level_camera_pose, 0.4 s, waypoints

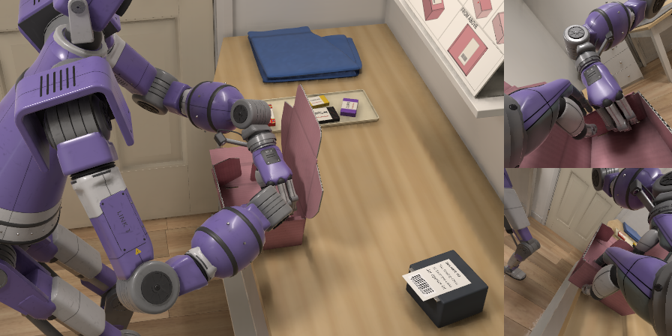R -2 1247 1335, 0 100 3, -22 -3 98, 5, tips 15 42 123, 21 62 125, 4 62 123, -12 62 121. L 54 1185 1373, 15 94 -30, -36 34 87, 26, tips 15 -27 124, 21 -67 125, 4 -68 125, -12 -68 121. Base. Camera 2023, 0 61 79, 100 0 0
R500812584500600503478497598005t500500500i500500500m500500500r500500500 L513796593515594470464534587026t500500500i500500500m500500500r500500500 B500500500

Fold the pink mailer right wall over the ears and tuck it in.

R500812584500600503478497598000t500509497i499493498m500496498r500498499 L513799593516594470463534587026m499500500 B499500500
